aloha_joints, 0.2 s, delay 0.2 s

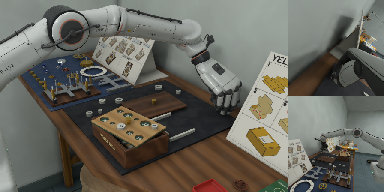R joints -2 58 48 -59 72 75, 887 -81 35, 16 5 -99, 28 -96 0, 2, tips 22 50 176, 22 83 178, 9 62 97, -14 58 87, -31 57 78. Torso joints 469. Base. Camera 178 -754 555, 44 78 -45, 87 -49 1
[-0.040, 1.009, 0.838, -1.028, 1.258, 1.309, 0.01, 0.022, 0.050, 0.176, 0.022, 0.083, 0.178, 0.009, 0.062, 0.097, -0.014, 0.058, 0.087, -0.031, 0.057, 0.078, 0.469, 0.000, 0.000, 0.000]

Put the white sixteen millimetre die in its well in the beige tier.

[-0.018, 0.736, 1.223, -0.957, 1.009, 1.300, 0.00, 0.022, 0.052, 0.175, 0.023, 0.081, 0.177, 0.009, 0.062, 0.097, -0.014, 0.058, 0.087, -0.030, 0.057, 0.078, 0.469, 0.000, 0.000, 0.000]
